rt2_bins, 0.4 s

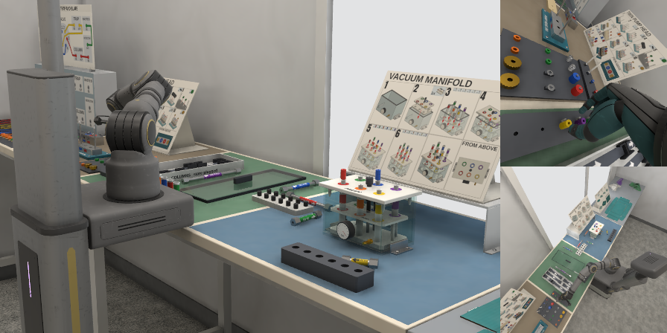R 349 570 68, 0 0 -100, 71 71 0, 13, tips 13 21 104, 13 58 105, 6 36 62. Base. Camera -721 -1450 553, 60 76 -23, 78 -62 0

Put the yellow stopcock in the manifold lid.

0 127 127 115 128 128 128 213 128 128 128 128 128 128 128 128 128 128 128 128
